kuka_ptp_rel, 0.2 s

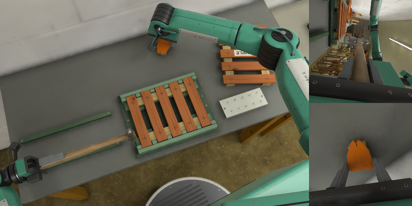R joints 70 23 -84 62 -116 79 -93, 746 -194 34, 13 -13 -98, 71 70 0, 55. L joints 5 37 2 88 131 -100 4, 464 315 144, -13 -99 5, 0 5 100, 32. Torso joints 720. Base. Camera 198 132 1060, 30 -16 -94, -45 -89 0

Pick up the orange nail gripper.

R: PTP_REL {A1 0.00, A2 -0.06, A3 -0.02, A4 -0.04, A5 0.03, A6 0.08, A7 -0.01}
R: GRIP(44.5)
L: GRIP(0.0)
